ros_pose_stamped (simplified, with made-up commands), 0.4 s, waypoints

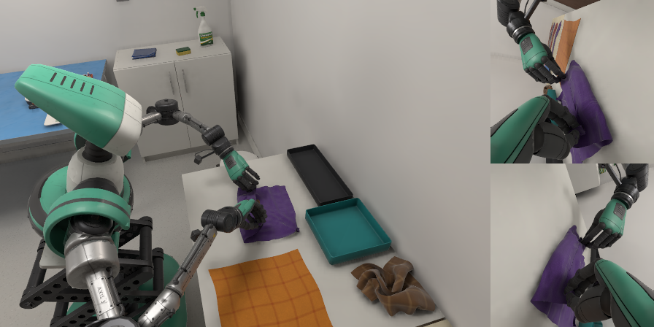R 537 -171 42, 58 -8 -81, 19 98 4, 0, tips 16 49 120, 22 59 125, 4 56 124, -13 53 121, -28 55 110. L 564 10 42, 58 -9 -81, 6 100 -6, 0, tips 16 -47 121, 22 -59 126, 4 -55 124, -12 -53 122, -28 -54 109. Base. Camera 391 -791 802, 15 77 -63, 97 -24 -5
right_pose: {position: {x: 0.5367, y: -0.1713, z: 0.0421}, orientation: {x: 0.097, y: 0.947, z: -0.010, w: 0.306}}
right_gripper: {position: 0.0000}
right_thumb: {thumb_x: 0.0156, thumb_y: 0.0488, thumb_z: 0.1200}
right_index: {index_x: 0.0223, index_y: 0.0586, index_z: 0.1250}
right_middle: {middle_x: 0.0040, middle_y: 0.0559, middle_z: 0.1238}
right_ring: {ring_x: -0.0128, ring_y: 0.0531, ring_z: 0.1214}
right_little: {little_x: -0.0279, little_y: 0.0550, little_z: 0.1095}
left_pose: {position: {x: 0.5644, y: 0.0102, z: 0.0423}, orientation: {x: 0.021, y: 0.950, z: -0.040, w: 0.308}}
left_gripper: {position: 0.0000}
left_thumb: {thumb_x: 0.0164, thumb_y: -0.0472, thumb_z: 0.1209}
left_index: {index_x: 0.0220, index_y: -0.0591, index_z: 0.1259}
left_middle: {middle_x: 0.0042, middle_y: -0.0551, middle_z: 0.1237}
left_ring: {ring_x: -0.0124, ring_y: -0.0527, ring_z: 0.1218}
left_little: {little_x: -0.0280, little_y: -0.0542, little_z: 0.1088}
base: {forward: 0.0000, left: 0.0000, turn_left: 0.000}

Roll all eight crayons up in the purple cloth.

right_pose: {position: {x: 0.5391, y: -0.1714, z: 0.0435}, orientation: {x: 0.097, y: 0.939, z: -0.010, w: 0.331}}
right_thumb: {thumb_x: 0.0183, thumb_y: 0.0631, thumb_z: 0.1129}
right_index: {index_x: 0.0204, index_y: 0.0437, index_z: 0.1190}
right_middle: {middle_x: 0.0046, middle_y: 0.0513, middle_z: 0.1216}
right_ring: {ring_x: -0.0128, ring_y: 0.0530, ring_z: 0.1214}
right_little: {little_x: -0.0279, little_y: 0.0549, little_z: 0.1095}
left_pose: {position: {x: 0.5669, y: 0.0100, z: 0.0437}, orientation: {x: 0.022, y: 0.942, z: -0.041, w: 0.333}}
left_thumb: {thumb_x: 0.0181, thumb_y: -0.0650, thumb_z: 0.1120}
left_index: {index_x: 0.0201, index_y: -0.0430, index_z: 0.1196}
left_middle: {middle_x: 0.0045, middle_y: -0.0514, middle_z: 0.1219}
left_ring: {ring_x: -0.0123, ring_y: -0.0531, ring_z: 0.1217}
left_little: {little_x: -0.0279, little_y: -0.0546, little_z: 0.1088}
